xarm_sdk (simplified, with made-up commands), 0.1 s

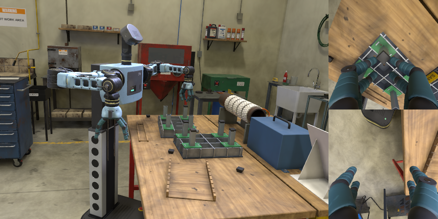R 274 -504 215, 0 0 -100, 91 41 0, 112, tips 19 -64 131, 19 64 131, -19 64 131, -19 -64 131. L 327 448 207, -2 -1 -100, 94 -33 -2, 26, tips 19 21 131, 19 -21 131, -19 -20 131, -19 21 131. Base. Camera 855 -1412 619, -34 91 -25, 93 37 6
right.set_servo_cartesian([273.9, -503.9, 215.1, -179.9, 0.1, 114.1])
right.set_gripper_position(850)
right.move_thumb(18.7, -64.5, 130.8)
right.move_index(18.6, 64.2, 131.2)
right.move_middle(-18.6, 63.9, 131.4)
right.move_ring(-18.6, -63.9, 131.1)
left.set_servo_cartesian([326.9, 447.9, 206.5, -178.9, 0.9, 70.7])
left.set_gripper_position(194)
left.move_thumb(18.8, 21.0, 131.0)
left.move_index(18.6, -20.8, 130.8)
left.move_middle(-18.6, -20.5, 130.8)
left.move_ring(-18.6, 21.0, 130.8)
base.move(0.0, 0.0, 0.0)

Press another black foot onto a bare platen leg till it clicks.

right.set_servo_cartesian([273.7, -505.2, 214.4, -179.9, 0.0, 114.1])
right.move_thumb(18.7, -64.8, 130.7)
right.move_index(18.6, 64.8, 131.1)
right.move_middle(-18.6, 63.9, 131.3)
right.move_ring(-18.6, -64.1, 131.1)
left.set_servo_cartesian([326.8, 446.6, 207.0, -178.9, 0.9, 70.7])
left.set_gripper_position(197)
left.move_thumb(18.5, 20.4, 131.0)
left.move_index(18.6, -21.0, 130.7)
left.move_middle(-18.6, -20.7, 130.7)
left.move_ring(-18.6, 21.2, 130.8)
base.move(-1.2, -26.2, -0.1)
